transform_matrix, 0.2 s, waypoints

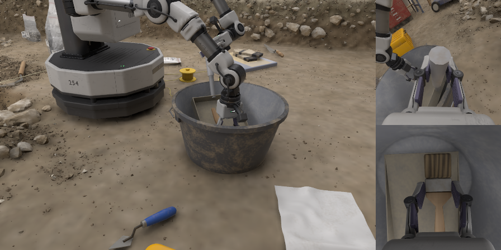R 680 -368 112, -3 -1 -100, -80 -60 3, 49. L 537 -111 332, -37 -90 -23, -78 44 -44, 26. Camera 803 -1205 623, -26 83 -49, 95 30 0
right matrix: 0.601 -0.799 -0.030 0.680 -0.799 -0.601 -0.010 -0.368 -0.010 0.030 -1.000 0.112; gripper: 0.049
left matrix: -0.502 -0.780 -0.374 0.537 -0.016 0.441 -0.898 -0.111 0.865 -0.444 -0.233 0.332; gripper: 0.026

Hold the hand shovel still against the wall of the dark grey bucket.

right matrix: 0.597 -0.802 -0.019 0.681 -0.803 -0.597 -0.003 -0.371 -0.009 0.017 -1.000 0.062; gripper: 0.040
left matrix: -0.498 -0.780 -0.379 0.537 -0.014 0.444 -0.896 -0.110 0.867 -0.441 -0.232 0.332; gripper: 0.000
